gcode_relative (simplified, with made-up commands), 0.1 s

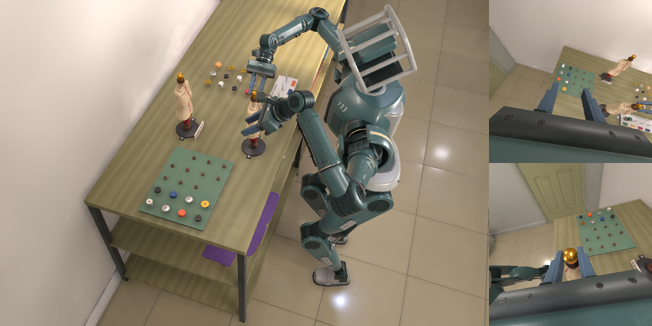R 434 -116 325, 21 79 -58, 97 -26 0, 26. L 434 257 530, 72 -13 -68, -17 -98 0, 44. Base. Camera 364 1243 1585, 5 -62 -78, -100 -8 0

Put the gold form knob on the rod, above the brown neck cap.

T1 G91 G1 X0.2 Y0.0 Z-0.7 A0.0 B0.0 C0.0 S0.4
